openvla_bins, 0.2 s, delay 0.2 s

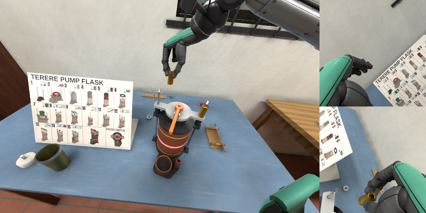R 39 -116 365, -9 76 64, -66 -53 53, 11, tips 15 32 124, 24 57 126, 7 59 125, -10 42 56, -22 42 51. L -454 -93 58, 3 50 87, -30 83 -47, 96, tips 15 12 123, 21 -106 124, 4 -106 125, -13 -107 122, -28 -104 102. Base. Head -19 27. Camera 471, 7 -76 -64

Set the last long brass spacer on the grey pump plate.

121 138 124 129 123 123 0 128 128 128 128 128 128 128 128 128 128 128 128 128 128 128 128 128 128 128 128 128 255 128 128 128 128 128 128 128 128 128 128 128 128 128 128 128 128 128 128 128 128
